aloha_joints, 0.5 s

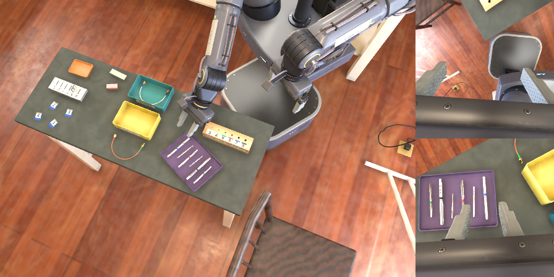R joints -48 66 -12 65 -36 36 53, 593 187 120, 56 11 -82, 20 -98 1, 40. L joints 4 -10 2 103 -20 87 0, 316 316 313, 0 0 -100, 0 -100 0, 110. Torso joints 489. Camera 723 611 1227, -15 -30 -94, -86 51 -3
[0.069, -0.170, 0.043, 1.792, -0.343, 1.514, -0.008, 1.00, -0.840, 1.156, -0.216, 1.137, -0.621, 0.635, 0.931, 0.36, 0.489]

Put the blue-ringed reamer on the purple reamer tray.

done
